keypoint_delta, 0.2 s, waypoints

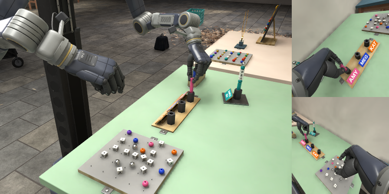R -90 283 579, 20 91 36, 97 -15 -17, 18, tips 15 24 125, 15 70 126, 6 43 75, -10 40 66, -22 39 60. L 186 395 902, -18 98 -10, -53 -1 85, 1, tips 15 -35 124, 16 -58 125, 7 -45 63, -10 -43 56, -22 -42 50. Base. Camera 487, 0 47 88, 100 0 0

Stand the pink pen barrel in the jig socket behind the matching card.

R500500500495501501504499499t500500500i500500500m500500500r500500501l501500500 L499510501503499496499499503t501492497i501508498m500500500r500500500l501500500 B500500500
